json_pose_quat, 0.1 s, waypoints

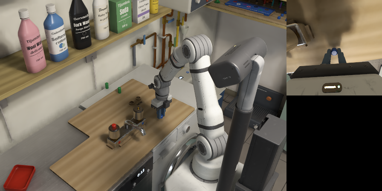R 438 -145 48, -1 1 -100, -11 -99 -1, 21. Base. Camera -306 886 1147, 51 -61 -61, -77 -64 0
{"arm": {"position": [0.438, -0.145, 0.048], "rotation": [0.003, -0.998, 0.057, 0.005], "gripper": 0.021}, "base": [0.000, 0.000, 0.000]}

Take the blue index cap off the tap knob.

{"arm": {"position": [0.437, -0.145, 0.036], "rotation": [-0.003, -0.998, 0.057, 0.004], "gripper": 0.000}, "base": [0.000, 0.000, 0.001]}
